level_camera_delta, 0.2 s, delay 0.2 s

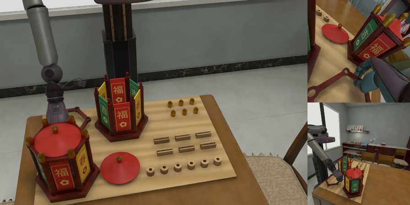R -336 908 862, 0 100 0, 19 0 -98, 8, tips 15 34 124, 24 57 125, 7 57 125, -9 40 58, -21 40 53. Base. Camera 1756, 0 65 76, 100 0 0

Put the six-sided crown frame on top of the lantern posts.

R499475500500500500492t504528488i497488495m499487494r499503498l500502498
